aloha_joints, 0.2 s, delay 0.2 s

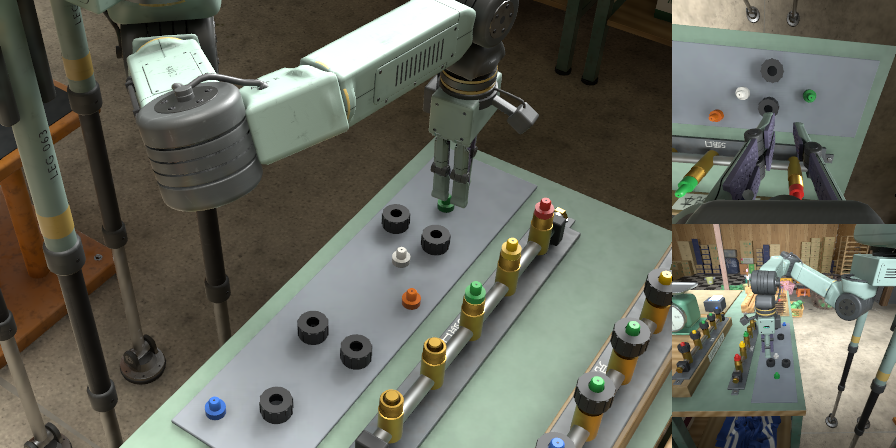R joints 47 108 -79 128 -69 87 78, 564 127 97, 0 -1 -100, -8 100 -1, 24. Torso joints 614. Camera 985 -719 916, -42 59 -69, 82 58 0
[0.818, 1.888, -1.387, 2.238, -1.213, 1.521, 1.357, 0.20, 0.614]

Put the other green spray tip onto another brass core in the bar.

[0.688, 1.885, -1.477, 2.305, -1.273, 1.430, 1.528, 0.20, 0.614]
